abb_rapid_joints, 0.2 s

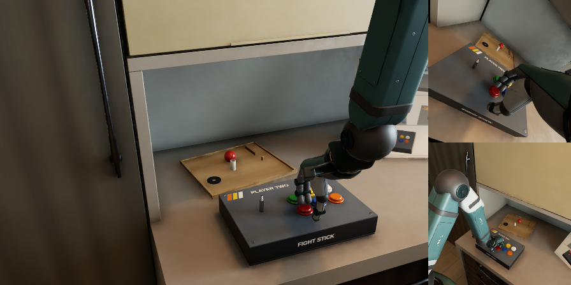R joints 23 31 137 -27 5, 471 -154 80, 5 4 -100, 89 -45 3, 41, tips 15 19 124, 24 75 125, 7 75 125. Torso joints 616. Camera 78 362 519, 73 -53 -42, -60 -80 -4
MoveAbsJ [23.0,30.7,137.1,-26.7,5.1], vmax, fine, tool0;
g_MoveTo 41.2;
Set_thumb [15.1,18.8,124.1];
Set_index [24.0,74.9,125.4];
Set_middle [6.6,75.1,125.4];
Set_torso [615.9];

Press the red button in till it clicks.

MoveAbsJ [22.5,30.9,136.5,-24.3,0.7], vmax, fine, tool0;
g_MoveTo 41.5;
Set_thumb [14.7,18.4,124.9];
Set_index [24.1,75.5,125.5];
Set_middle [6.5,75.4,125.3];
